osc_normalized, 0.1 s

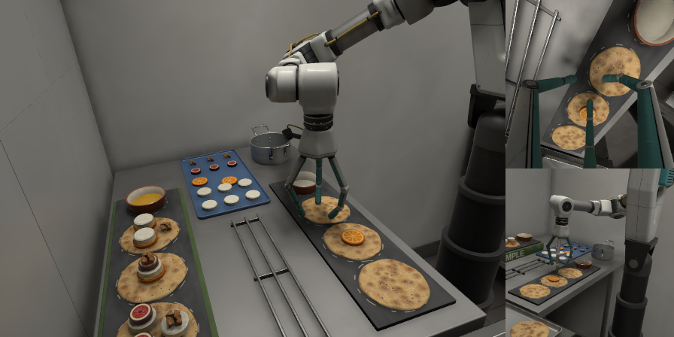R 408 -113 54, 0 1 -100, -100 8 0, 60, tips 0 -36 199, 31 18 200, -31 18 200. Base. Camera 757 447 499, -30 -84 -45, -93 37 -7

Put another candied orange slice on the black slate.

[0.049, -0.130, -0.002, -0.010, 0.009, -0.036, 0.32, 0.000, 0.000, 0.000, 0.000, 0.000, 0.000, 0.000, 0.000, 0.000, 0.000, 0.000, 0.000]
